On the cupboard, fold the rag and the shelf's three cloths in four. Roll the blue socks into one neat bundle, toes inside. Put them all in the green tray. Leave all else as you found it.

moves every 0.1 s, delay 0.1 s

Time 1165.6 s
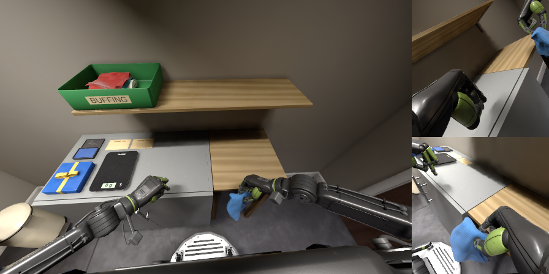C548 R539644300464590475450504587000t515537623i516556624m507545562r490543556l478542551e630578251 L461642306531587539446550433000t521456580i518453624m506457574r490460566l478462560e379594222

R508487528506507492500
R509486529507508492500
R509484528508508492500
R509482527508509493500
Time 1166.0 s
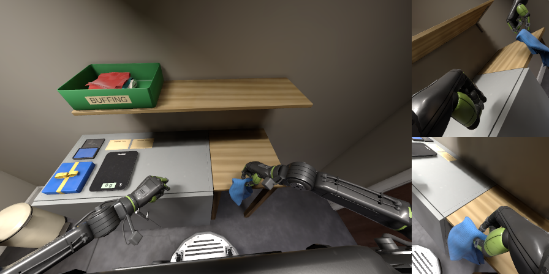C548 R544638315475596489461501592000t515537623i516556624m507545562r490543556l478542551e628582254 L461642306531587539446550433000t521456580i518453624m506457574r490460566l478462560e379594222

R509481527507510494500
R509481526507509495500
R510480524508509496500
R510480522508510497500
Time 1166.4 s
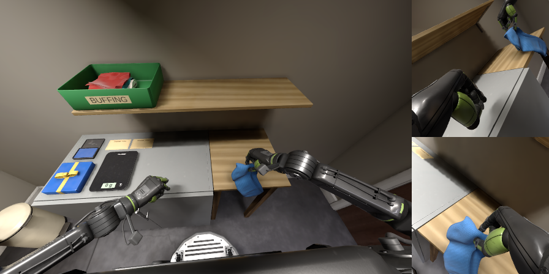C548 R548631326482598501473494596000t515537623i516556624m507545563r490543556l478542551e626586257 L461642306531587539446550433000t521456580i518453624m506457574r490460566l478462560e379594222

R509480519507510497500
R509480518507509497500
R509481516507508498500
R507483513506508499500
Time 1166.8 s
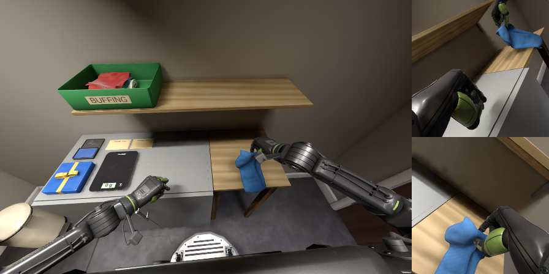C548 R553621337488598515488483598000t514537623i516556624m507545562r490543556l478542551e624588260 L461642306531587539446550433000t521456580i518453624m506457574r490460566l478462560e379594222

R504489507
hold
hold
hold
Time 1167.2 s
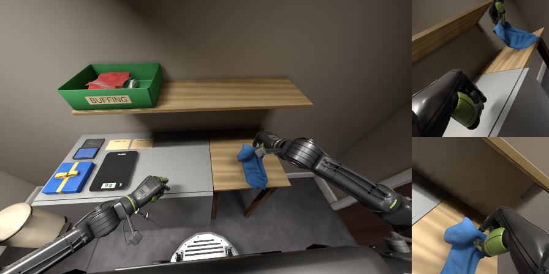C548 R554617340490597520493479598000t514537623i516556624m507545562r490543556l478542551e623589261 L461642306531587539446550432000t521456580i518453624m506457574r490460566l478462560e379594222

hold
hold
R500500498
hold
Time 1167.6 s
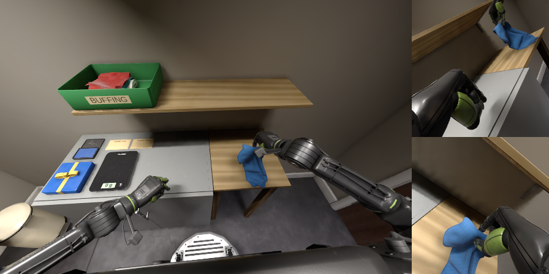C548 R554618340490597520493479598000t514537623i516556624m507545562r490543556l478542551e623589261 L461642306531587539446550432000t521456580i518453624m506457574r490460566l478462560e379594222

hold
hold
hold
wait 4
R500499500501500500500
